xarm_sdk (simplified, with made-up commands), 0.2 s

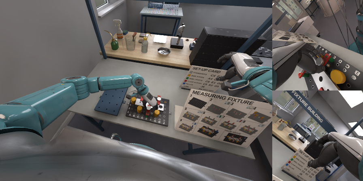R 502 -269 384, 56 0 -83, 83 0 56, 65, tips 15 6 125, 24 87 125, 7 87 126. L 382 5 99, 0 2 -100, 27 96 2, 33, tips 15 -22 125, 24 -71 126, 6 -71 125. Base. Head 14 53. Camera 96 18 661, 58 15 -80, 25 -97 0
right.set_servo_cartesian([501.6, -268.7, 384.3, 145.8, 0.1, 90.0])
right.set_gripper_position(579)
right.move_thumb(15.0, 6.3, 124.6)
right.move_index(24.2, 86.5, 125.5)
right.move_middle(6.6, 86.9, 125.6)
left.set_servo_cartesian([381.7, 5.3, 99.0, 179.1, -0.3, 164.6])
left.set_gripper_position(293)
left.move_thumb(15.1, -22.5, 124.6)
left.move_index(23.9, -70.5, 125.6)
left.move_middle(6.4, -70.6, 125.4)
base.move(0.0, 0.0, 0.0)
head.move(14.3, 53.5)

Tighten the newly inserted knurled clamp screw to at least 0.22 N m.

right.set_servo_cartesian([501.5, -268.9, 384.4, 145.8, 0.1, 89.9])
right.set_gripper_position(584)
right.move_thumb(15.1, 6.4, 124.6)
right.move_index(24.2, 86.3, 125.5)
right.move_middle(6.6, 87.1, 125.6)
left.set_servo_cartesian([380.6, 4.9, 100.0, 179.6, -0.2, 191.1])
left.set_gripper_position(294)
left.move_thumb(14.7, -22.9, 124.6)
left.move_index(23.9, -70.1, 125.5)
left.move_middle(6.6, -70.4, 125.4)
